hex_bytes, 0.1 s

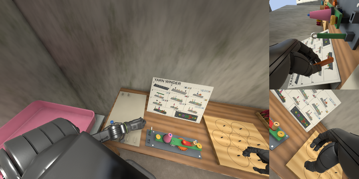R 494 486 46, 0 100 1, 7 -1 100, 33, tips 12 16 104, 20 62 105, 5 62 105, -9 34 55, -18 33 50. L 50 593 271, 39 60 70, -91 36 19, 2, tips 13 -31 105, 20 -46 105, 6 -46 106, -8 -35 47, -18 -35 43. Base. Camera 699, 0 72 70, 100 0 0

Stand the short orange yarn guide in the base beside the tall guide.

8008008008008008009588008008008008008008008008008008008008008008008E87947958388217B2FFF800800800800800800800800800800800800800800800800800800
